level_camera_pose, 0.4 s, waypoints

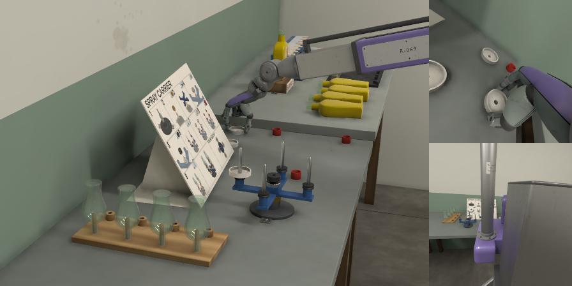R 85 704 2158, 0 100 0, -89 0 45, 47, tips 15 15 122, 24 76 123, 6 77 123, -9 30 74, -17 31 64. Base. Camera 720, 1 33 94, 100 -2 0
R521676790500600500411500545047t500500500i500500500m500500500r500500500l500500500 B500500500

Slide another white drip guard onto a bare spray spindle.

R521673789501600500410501544032t501516497i499490499m500491498r500499495l501499495
